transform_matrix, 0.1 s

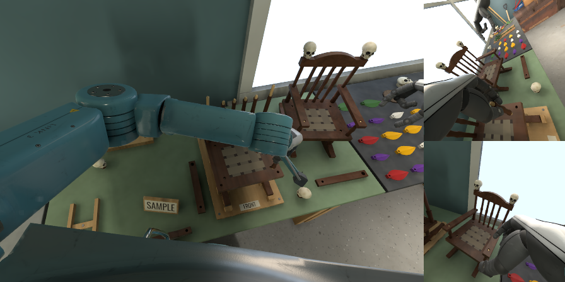R 525 -444 1047, -8 42 -91, 98 18 -1, 39, tips 15 9 124, 15 84 125, 6 44 75. L 384 -145 983, 0 1 -100, -77 63 1, 5, tips 15 -37 124, 24 -56 126, 6 -58 125. Base. Camera 106 8 1459, 55 6 -84, 12 -99 0
right matrix: -0.161 0.983 -0.085 0.525 0.891 0.182 0.416 -0.444 0.425 -0.008 -0.905 1.047; gripper: 0.039; thumb: 0.015 0.009 0.124; index: 0.015 0.084 0.125; middle: 0.006 0.044 0.075
left matrix: -0.634 -0.774 -0.003 0.384 -0.774 0.634 0.009 -0.145 -0.005 0.009 -1.000 0.983; gripper: 0.005; thumb: 0.015 -0.037 0.124; index: 0.024 -0.056 0.126; middle: 0.006 -0.058 0.125
base: 0.000 0.000 0.000

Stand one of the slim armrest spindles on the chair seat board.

right matrix: -0.161 0.983 -0.084 0.525 0.890 0.182 0.417 -0.444 0.425 -0.008 -0.905 1.048; gripper: 0.040; index: 0.015 0.083 0.125
left matrix: -0.641 -0.767 -0.002 0.382 -0.767 0.641 0.010 -0.164 -0.006 0.007 -1.000 0.974; gripper: 0.000; thumb: 0.016 -0.040 0.123; index: 0.023 -0.055 0.125; middle: 0.006 -0.057 0.125
